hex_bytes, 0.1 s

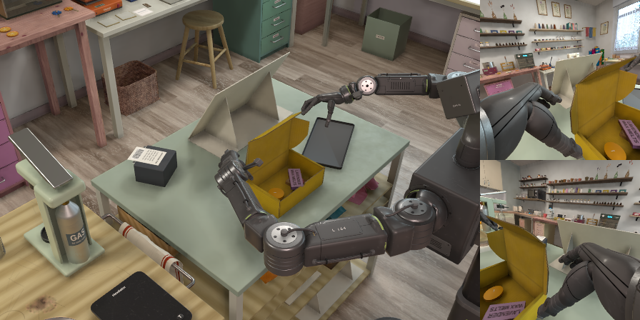R 269 1028 1518, -46 76 -45, -86 -26 44, 78, tips 13 -7 104, 17 82 106, 4 86 105, -10 86 102, -23 85 87. L 20 1026 1253, 41 76 50, 51 27 -82, 78, tips 13 7 104, 18 -81 107, 4 -86 105, -10 -86 102, -24 -85 87. Base. Camera 2027, 1 62 78, 100 -1 0

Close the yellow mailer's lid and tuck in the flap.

8078A88177C17BF6E00868008008008008008008008008008008008008008008007EA74B81384E7B29360A0800800800800800800800800800800800800800800800800800800
